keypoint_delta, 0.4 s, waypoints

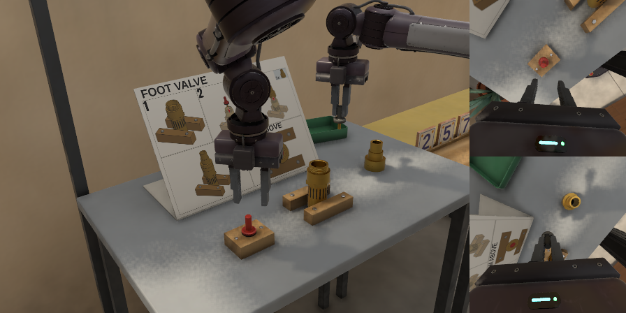R 232 383 1014, 0 100 -1, 89 0 -46, 12. L 8 425 703, 0 100 0, 96 0 -27, 40. Base. Camera 552, -2 44 90, 100 5 0

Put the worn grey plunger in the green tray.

R547523629510500496490500507 L490519525500501501500500501 B500500500
